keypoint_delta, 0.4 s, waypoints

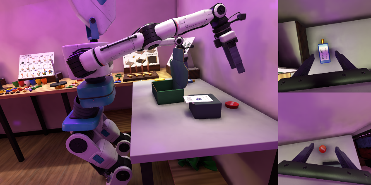R 432 154 664, 38 92 -11, -27 0 -96, 90. L 342 274 1147, 18 98 0, 3 -1 -100, 88. Base. Camera 1170, -3 32 95, 99 10 0

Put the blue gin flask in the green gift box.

R499500500 L502559502501500501501499501
